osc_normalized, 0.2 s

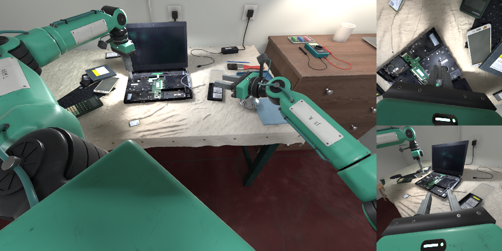R 609 333 189, -1 97 -26, 100 0 0, 40. L 468 751 136, 0 -1 -100, -7 100 -1, 12. Camera 112 56 575, 48 44 -76, 67 -74 0

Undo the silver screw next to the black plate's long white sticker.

[0.000, 0.000, 0.000, 0.000, 0.000, 0.000, 0.26, 0.010, 0.003, -0.017, 0.008, -0.009, -0.389, 0.99]
